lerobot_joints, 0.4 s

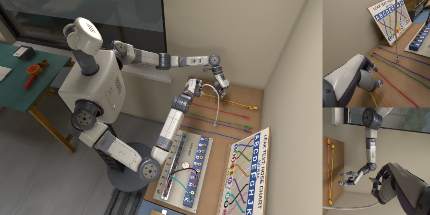R joints 57 18 -62 104 59 -36 -58, 540 158 327, 72 49 -49, -44 87 22, 1, tips 19 35 106, 18 57 108, 7 45 63, -10 43 56, -22 42 51. L joints 42 31 -18 57 76 -74 -40, 651 297 115, -11 -30 -95, -79 61 -10, 16, tips 15 -25 124, 15 -69 125, 6 -44 74, -10 -41 66, -21 -39 60. Torso joints 849. Base. Camera 539 -604 1203, -18 56 -81, 98 19 -8
{"right_j1.pos": 57.1, "right_j2.pos": 17.9, "right_j3.pos": -62.5, "right_j4.pos": 104.2, "right_j5.pos": 59.0, "right_j6.pos": -36.2, "right_j7.pos": -57.8, "right_grip.pos": 1, "right_thumb_x.pos": 18.5, "right_thumb_y.pos": 35.3, "right_thumb_z.pos": 105.9, "right_index_x.pos": 18.3, "right_index_y.pos": 57.4, "right_index_z.pos": 108.2, "right_middle_x.pos": 6.6, "right_middle_y.pos": 44.7, "right_middle_z.pos": 62.9, "right_ring_x.pos": -10.1, "right_ring_y.pos": 42.6, "right_ring_z.pos": 55.9, "right_little_x.pos": -21.9, "right_little_y.pos": 42.4, "right_little_z.pos": 51.2, "left_j1.pos": 42.1, "left_j2.pos": 31.4, "left_j3.pos": -17.6, "left_j4.pos": 57.0, "left_j5.pos": 75.9, "left_j6.pos": -74.0, "left_j7.pos": -40.3, "left_grip.pos": 17, "left_thumb_x.pos": 14.8, "left_thumb_y.pos": -25.1, "left_thumb_z.pos": 124.5, "left_index_x.pos": 15.2, "left_index_y.pos": -68.9, "left_index_z.pos": 125.3, "left_middle_x.pos": 6.4, "left_middle_y.pos": -43.7, "left_middle_z.pos": 74.1, "left_ring_x.pos": -10.1, "left_ring_y.pos": -40.5, "left_ring_z.pos": 66.4, "left_little_x.pos": -21.2, "left_little_y.pos": -39.4, "left_little_z.pos": 59.5, "t1.pos": 848.7, "forward.pos": 0.0, "left.pos": 0.0, "turn_left.pos": 0.0}

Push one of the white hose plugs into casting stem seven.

{"right_j1.pos": 62.3, "right_j2.pos": 9.4, "right_j3.pos": -57.9, "right_j4.pos": 92.0, "right_j5.pos": 54.8, "right_j6.pos": -42.6, "right_j7.pos": -45.9, "right_grip.pos": 0, "right_thumb_x.pos": 21.8, "right_thumb_y.pos": 60.6, "right_thumb_z.pos": 86.9, "right_index_x.pos": 25.5, "right_index_y.pos": 31.1, "right_index_z.pos": 87.1, "right_middle_x.pos": 6.6, "right_middle_y.pos": 44.8, "right_middle_z.pos": 62.8, "right_ring_x.pos": -10.6, "right_ring_y.pos": 42.1, "right_ring_z.pos": 56.4, "right_little_x.pos": -21.2, "right_little_y.pos": 41.6, "right_little_z.pos": 51.9, "left_j1.pos": 44.8, "left_j2.pos": 32.8, "left_j3.pos": -17.9, "left_j4.pos": 51.8, "left_j5.pos": 75.7, "left_j6.pos": -77.5, "left_j7.pos": -38.7, "left_grip.pos": 17, "left_thumb_x.pos": 15.0, "left_thumb_y.pos": -25.1, "left_thumb_z.pos": 124.4, "left_index_x.pos": 15.1, "left_index_y.pos": -69.1, "left_index_z.pos": 125.3, "left_middle_x.pos": 6.3, "left_middle_y.pos": -43.7, "left_middle_z.pos": 74.1, "left_ring_x.pos": -10.1, "left_ring_y.pos": -40.5, "left_ring_z.pos": 66.4, "left_little_x.pos": -20.9, "left_little_y.pos": -39.5, "left_little_z.pos": 59.6, "t1.pos": 848.6, "forward.pos": 0.0, "left.pos": -0.1, "turn_left.pos": 0.0}
